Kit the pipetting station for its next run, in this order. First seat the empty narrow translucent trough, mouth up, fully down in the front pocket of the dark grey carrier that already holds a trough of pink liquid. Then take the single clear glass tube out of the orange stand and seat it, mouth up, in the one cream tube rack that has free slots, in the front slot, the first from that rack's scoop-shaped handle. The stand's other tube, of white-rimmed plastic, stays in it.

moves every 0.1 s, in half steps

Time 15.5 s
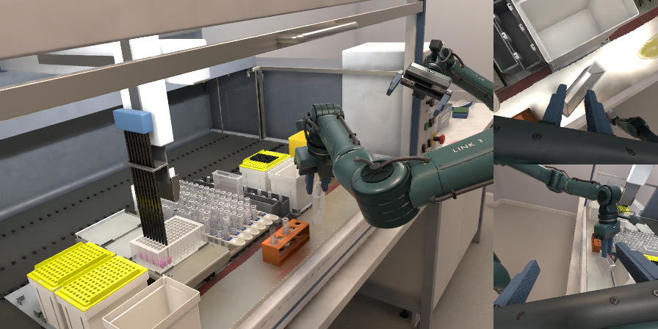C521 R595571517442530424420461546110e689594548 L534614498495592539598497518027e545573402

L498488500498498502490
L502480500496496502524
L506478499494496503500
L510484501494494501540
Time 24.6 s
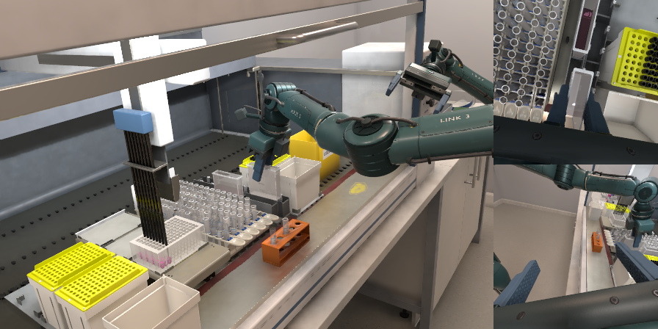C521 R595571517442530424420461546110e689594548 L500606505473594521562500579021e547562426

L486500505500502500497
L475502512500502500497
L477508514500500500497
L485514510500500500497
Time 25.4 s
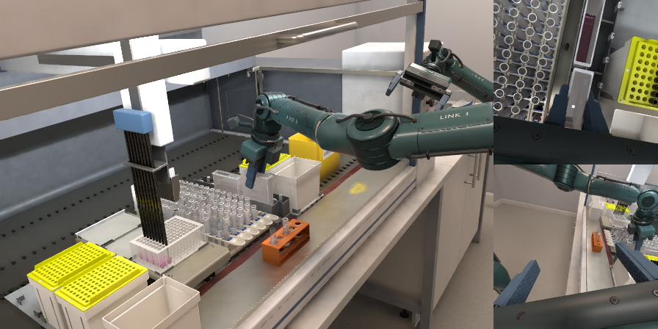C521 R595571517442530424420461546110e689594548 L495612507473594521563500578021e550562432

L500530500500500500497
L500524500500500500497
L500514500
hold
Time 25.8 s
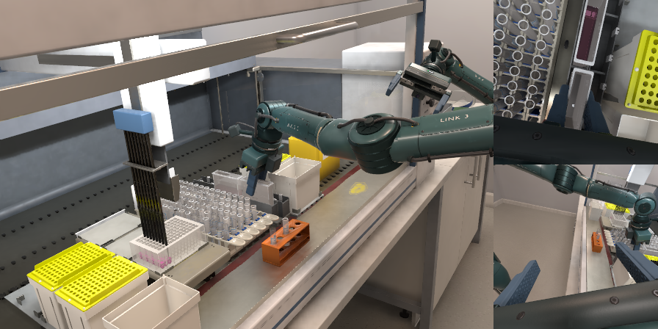C521 R595571517442530424420461546110e689594548 L495616507473594521563500578021e551564433

hold
L500504500500500500512
hold
L500500500
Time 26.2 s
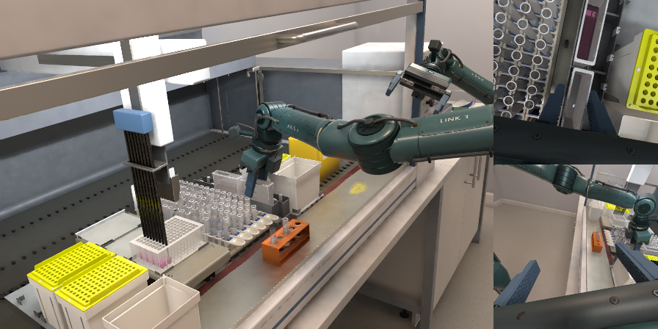C521 R595571517442530424420461546110e689594548 L495616507473594521563500578033e551564433

hold
L502488498
L504474496
L505454493
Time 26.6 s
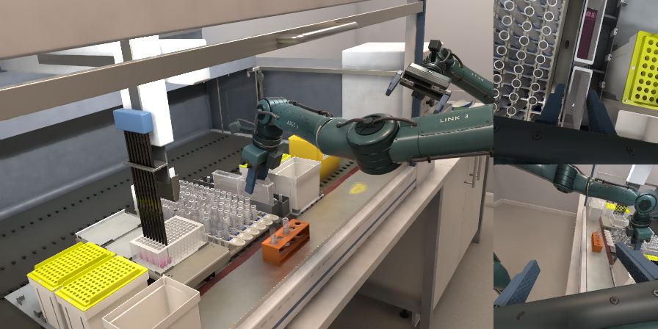C521 R595571517442530424420461546110e689594548 L495613507473594521562500578033e550564431

L509436491
L511438473
L515460442e472498422
L514484414500498500497e472512398
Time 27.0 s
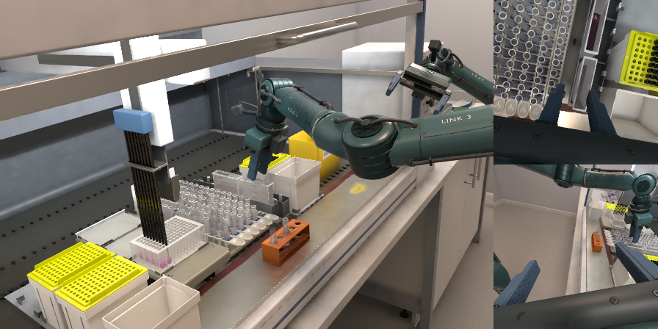C521 R595571517442530424420461546110e689594548 L498602498473594521562500578032e545561421

L515500404e479516391
L515506402
L514508400
L514510400500500498496
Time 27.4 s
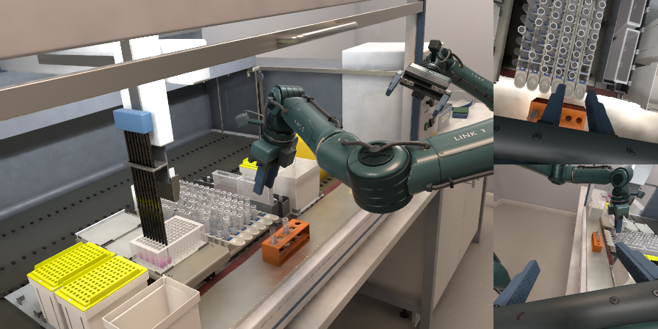C521 R595571517442530424420461546110e689594548 L501603477473594521562500578026e542564399

L514510400
L514516412
L511526429
L509530447
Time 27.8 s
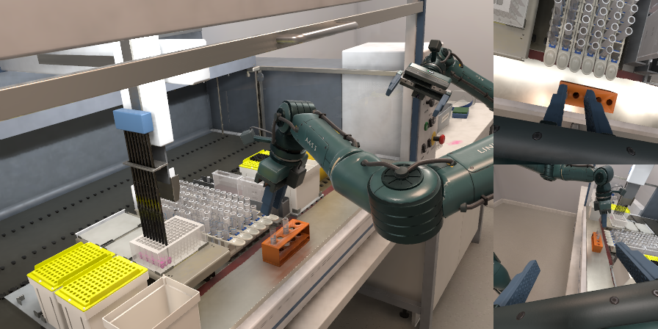C521 R595571517442530424420461546110e689594548 L504607460473594522562500579026e544565380

L505526465
L504518480
hold
hold
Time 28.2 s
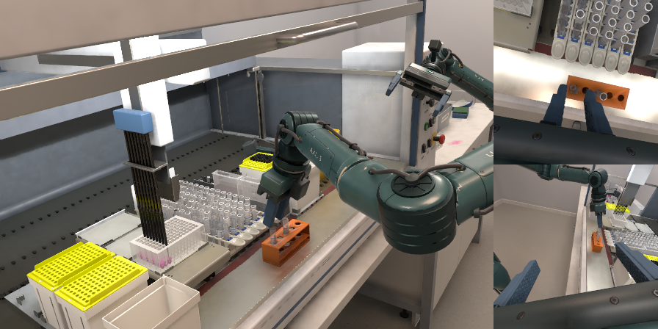C521 R595571517442530424420461546110e689594548 L504610456473594521562500579026e546566374

hold
L496512500
L496524500
L496532500
L496530502
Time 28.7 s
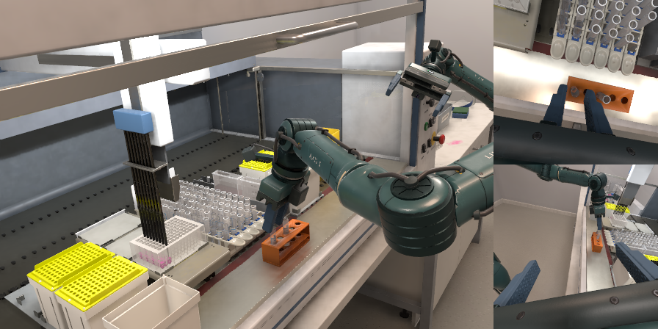C521 R595571517442530424420461546110e689594548 L504614456474594521562500578026e546567375

L498526502
L500520500
L500512500
hold
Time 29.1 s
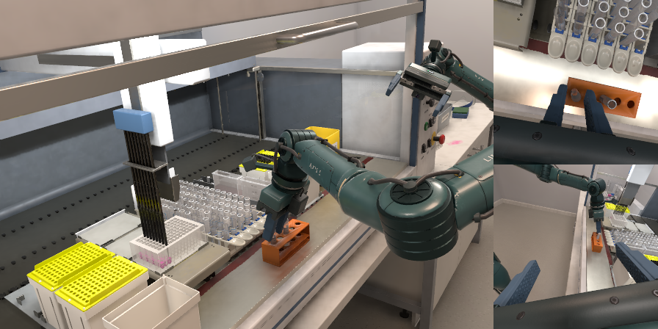C521 R595571517442530424420461546110e689594548 L504618456474594521562500578026e547569375

L500500500
L500500498500500502496
hold
L500500500500500500496
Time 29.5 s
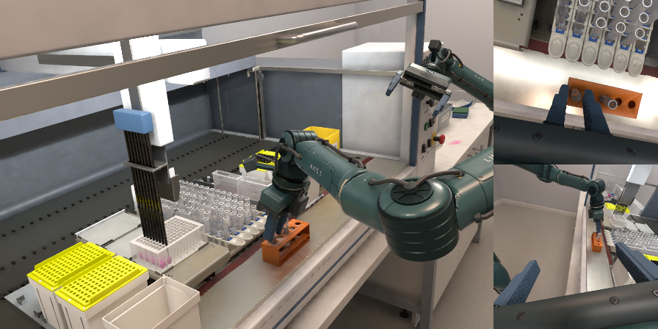C521 R595571517442530424420461546110e689594548 L504618456473594521562500579022e547569375

L500500502500502500496
L500498502500502500496
L500498500500500500496
L500500500500500500496
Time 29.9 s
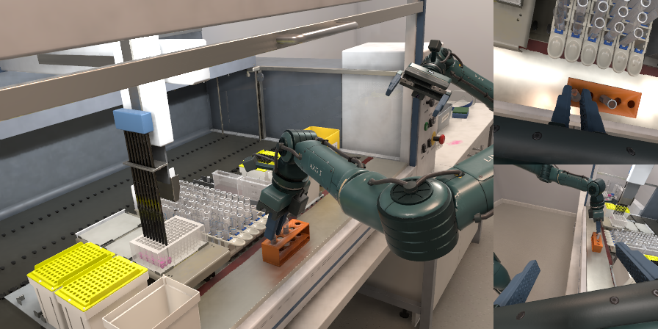C521 R595571517442530424420461546110e689594548 L504618456473594522563500578014e547569375

L500500500500500500496
L500500500500500500497
hold
L500500500500500500497
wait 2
L500482500
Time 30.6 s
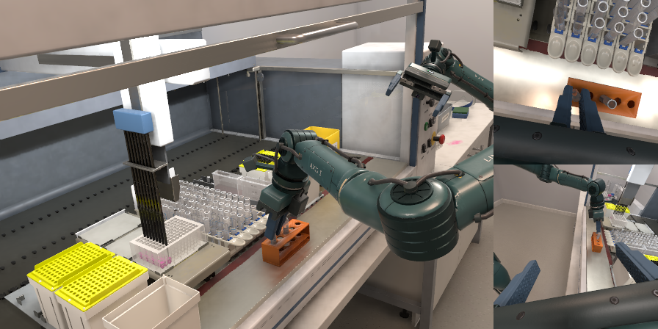C521 R595571517442530424420461546110e689594548 L504618456473594522563500578011e547569375

L500462500
L500444500
L500440504
L501448528
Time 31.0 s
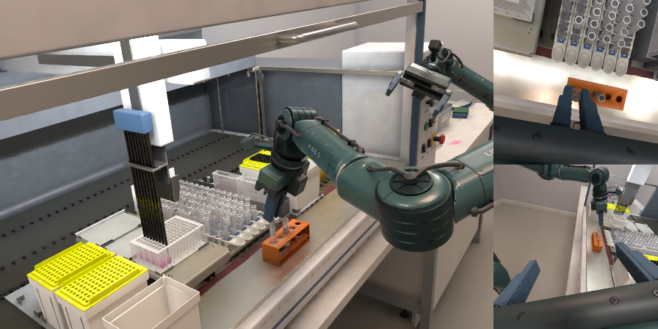C521 R595571517442530424420461546110e689594548 L503606457473594522562500578011e546565375

L501464556
L502482580
L503494594
L503502590
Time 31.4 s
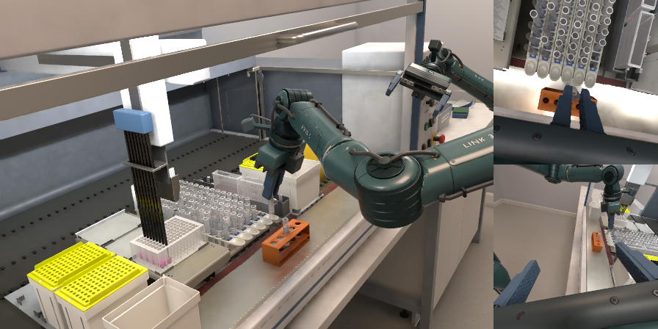C521 R595571517442530424420461546110e689594548 L504603474473594521563500578011e543565390

L499504574
L489506551
L483508530
L487508511
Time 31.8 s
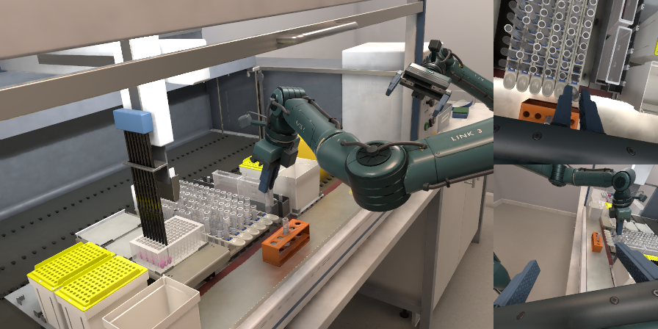C521 R595571517442530424420461546110e689594548 L502604484473594521562500578011e542566402

hold
L500500500
hold
L498500500
L489502509
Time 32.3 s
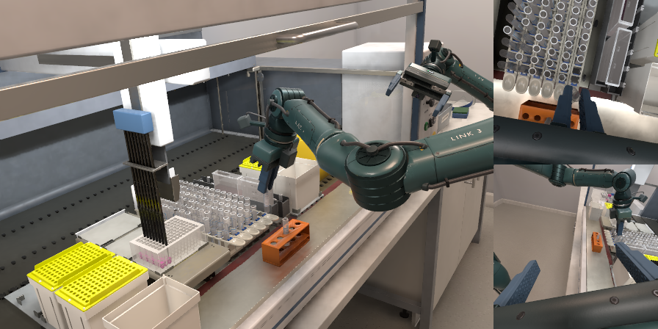C521 R595571517442530424420461546110e689594548 L502605484473594521563500578011e542566403

L480504518
L481510516
L489516509
L496520502
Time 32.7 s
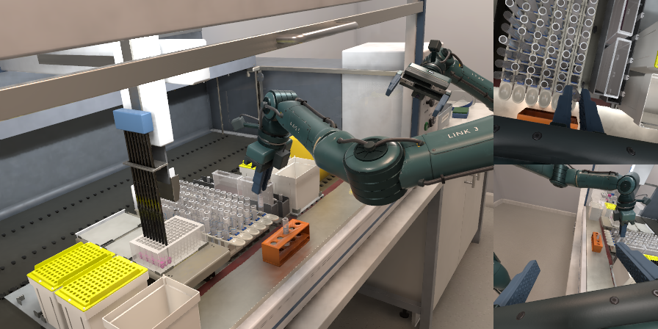C521 R595571517442530424420461546110e689594548 L498606487473594521562500578011e543566407

L500520500
L500514500
hold
L500500500
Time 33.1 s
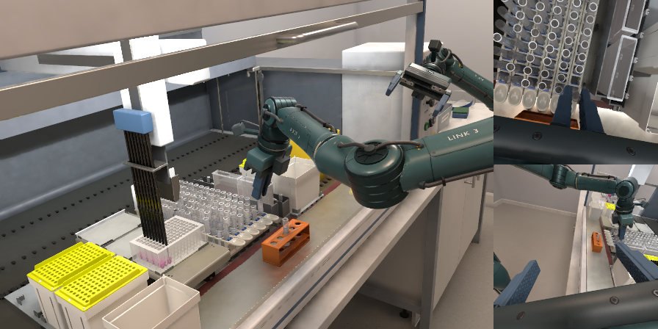C521 R595571517442530424420461546110e689594548 L498609487473594522563500578011e543567407

hold
L500500500
L500510500
L500522500
L500528500
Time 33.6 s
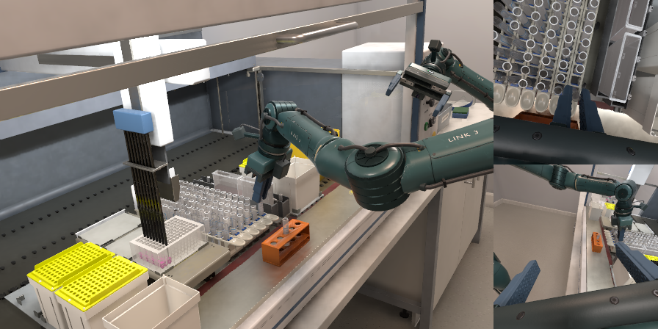C521 R595571517442530424420461546110e689594548 L498612487473594522562500578011e544568407

L500526500
L500524500
L500522500
L502514500
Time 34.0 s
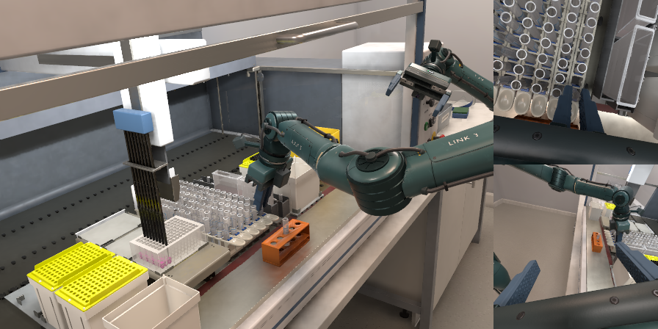C521 R595571517442530424420461546110e689594548 L498617487473594522563500578012e544570407

hold
hold
hold
L500502500500500498504
hold
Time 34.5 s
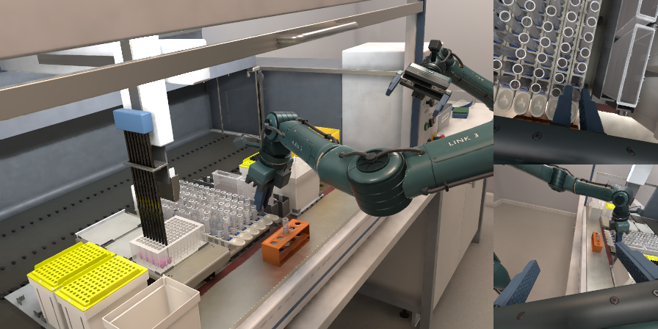C521 R595571517442530424420461546110e689594548 L498617487473594522562500578015e544570407

hold
hold
L500490500
L500474500
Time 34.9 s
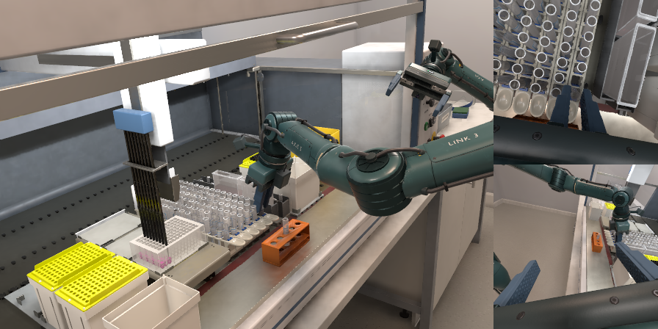C521 R595571517442530424420461546110e689594548 L498617487473594522563500578015e544570407

L500458498500500500507
L504450496
L513442489502500504526
L526434479505500508500
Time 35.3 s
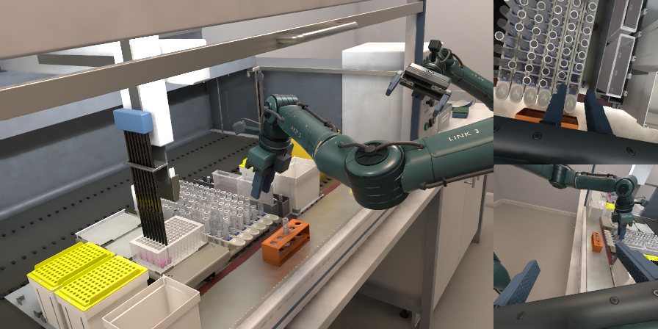C521 R595571517442530424420461546110e689594548 L499606486472594522563500578031e543566405

L534436473509498511538e492482442
L537448470511498515500
L534464475511500515531
L526474479509500511500
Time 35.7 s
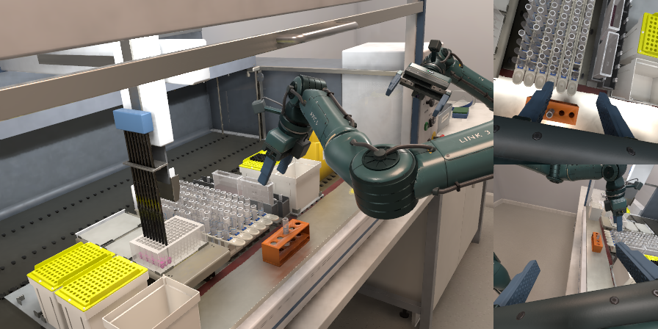C521 R595571517442530424420461546110e689594548 L507595480463588529562500578067e542564393

L515486489505500506500
L506494495
hold
hold
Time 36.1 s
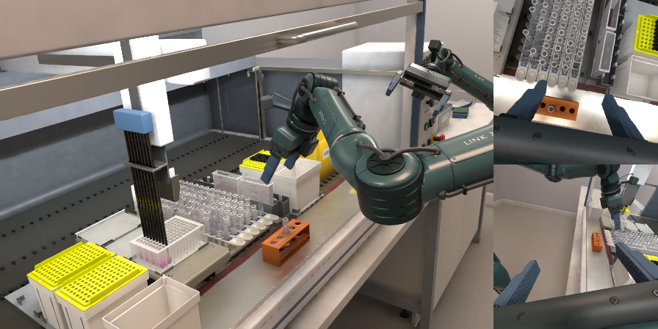C521 R595571517442530424420461546110e689594548 L509593479461587531562500578080e542564390

hold
hold
hold
hold
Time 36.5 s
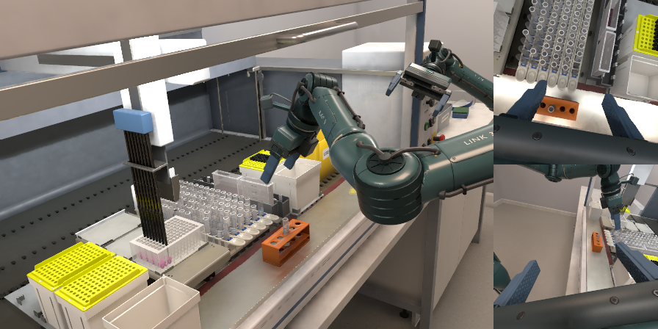C521 R595571517442530424420461546110e689594548 L509593479461587531562500578080e542564390

hold
hold
hold
hold
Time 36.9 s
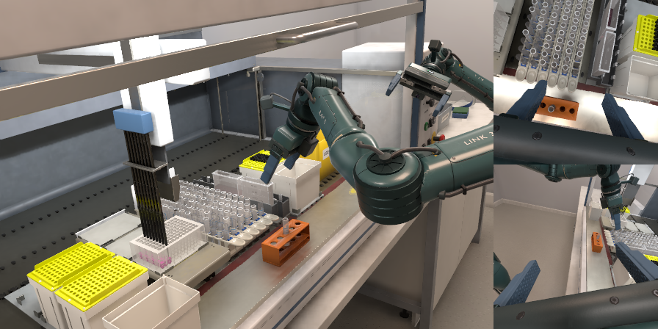C521 R595571517442530424420461546110e689594548 L509593479461587531562500578080e542564390

done
